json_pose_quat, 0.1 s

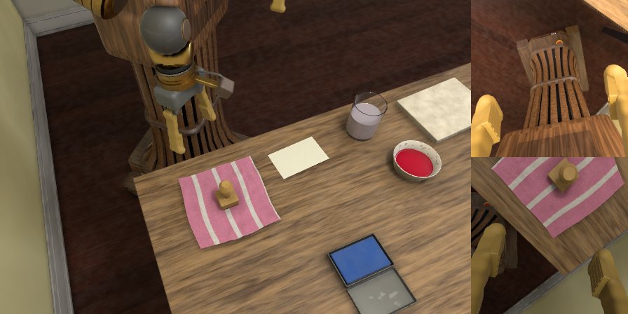R 292 -383 184, 11 -5 -99, -19 -98 3, 83. L 361 -50 294, 0 0 -100, 0 -100 0, 100. Camera 546 -746 709, -24 52 -82, 92 38 -3
{"right": {"position": [0.292, -0.383, 0.184], "rotation": [0.022, 0.994, -0.095, 0.058], "gripper": 0.083}, "left": {"position": [0.361, -0.050, 0.294], "rotation": [0.001, -1.000, 0.000, 0.000], "gripper": 0.100}}

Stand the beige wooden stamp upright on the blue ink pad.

{"right": {"position": [0.309, -0.385, 0.161], "rotation": [0.043, 0.977, -0.176, 0.113], "gripper": 0.078}}
